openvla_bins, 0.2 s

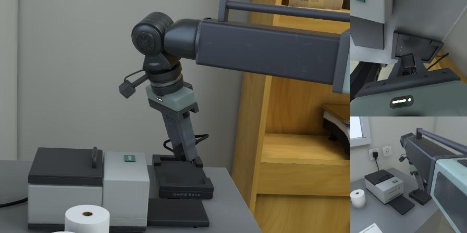R 20 68 1145, 23 86 45, -55 -27 79, 35. Camera 455, 8 -96 -27

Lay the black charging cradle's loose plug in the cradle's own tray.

128 129 128 128 128 128 58
